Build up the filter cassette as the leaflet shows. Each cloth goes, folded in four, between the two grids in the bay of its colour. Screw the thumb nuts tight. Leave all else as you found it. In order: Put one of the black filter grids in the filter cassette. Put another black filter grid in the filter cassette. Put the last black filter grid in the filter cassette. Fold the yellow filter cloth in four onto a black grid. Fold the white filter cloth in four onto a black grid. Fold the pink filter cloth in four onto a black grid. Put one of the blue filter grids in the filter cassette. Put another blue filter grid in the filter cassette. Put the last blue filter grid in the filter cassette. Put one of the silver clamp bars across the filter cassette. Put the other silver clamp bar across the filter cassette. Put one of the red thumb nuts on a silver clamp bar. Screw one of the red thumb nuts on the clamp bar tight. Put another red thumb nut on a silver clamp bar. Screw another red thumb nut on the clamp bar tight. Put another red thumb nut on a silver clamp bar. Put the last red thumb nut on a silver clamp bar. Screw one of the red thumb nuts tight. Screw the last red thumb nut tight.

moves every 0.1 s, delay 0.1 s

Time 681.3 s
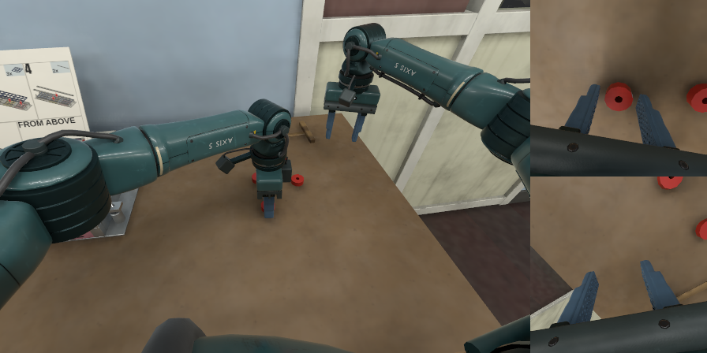C543 R551590389499600499402500520052e588544325 L503611351500600500497500600045e450544300 E483543

hold
L500500500500500500473
hold
hold
hold
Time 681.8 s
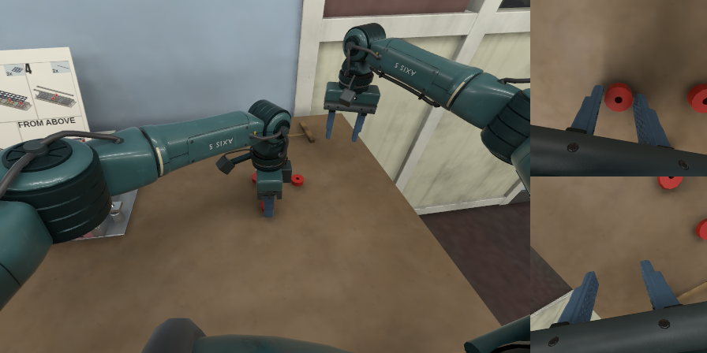C543 R551590389499600499402500520052e588544325 L503612351500600500497500600031e450544300 E483543

hold
hold
R499500500 L500496500
R498500500 L500491500
R496500501 L500483500
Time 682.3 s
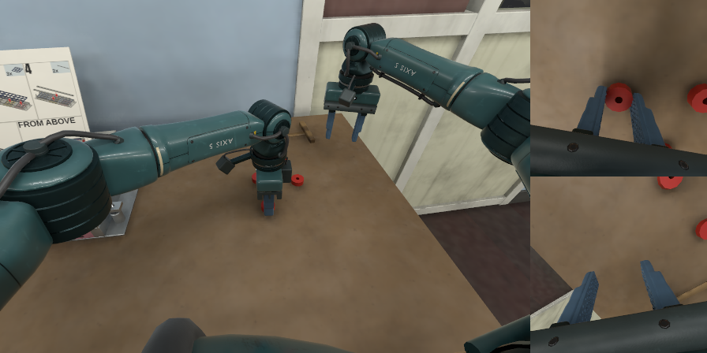C543 R550590389499600499402500520052e588544325 L503611351500600500497500600030e449543300 E483543

R494500501501500499500 L499477500
R491501501501499499500 L493469500
R489501502500498500500 L484464500
R488501502500497500500 L473464501
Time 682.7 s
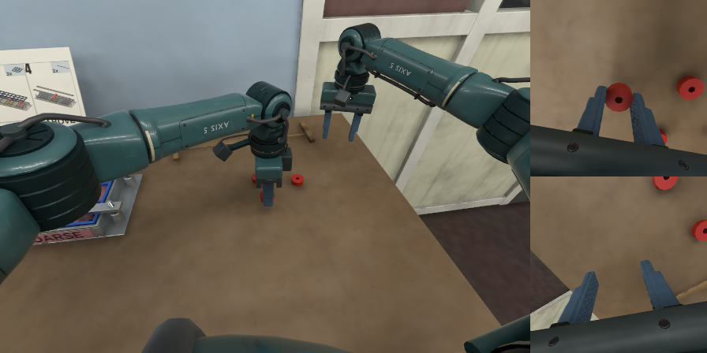C543 R547590390500600500402500519052e585544326 L501600352500600500497500600030e445536300 E483543

R488501502500497500500 L466468501
R488502502 L462477500500497501500
R488502502500498500500 L462486500500493501500
R488502501500497500500 L461491500500490500500
